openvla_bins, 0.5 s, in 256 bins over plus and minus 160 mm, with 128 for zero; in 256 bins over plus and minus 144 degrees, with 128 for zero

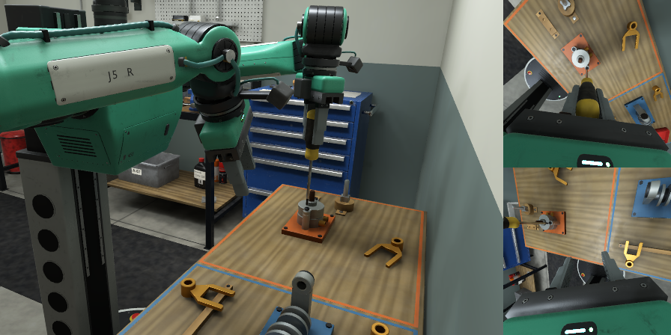R -11 12 606, 23 76 60, -17 64 -75, 52. L 124 -63 761, -5 95 30, 35 30 -89, 29. Base. Camera 398, 4 -95 -32

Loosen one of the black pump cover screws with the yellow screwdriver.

128 128 128 128 128 128 121 128 130 129 126 181 146 0 128 128 128
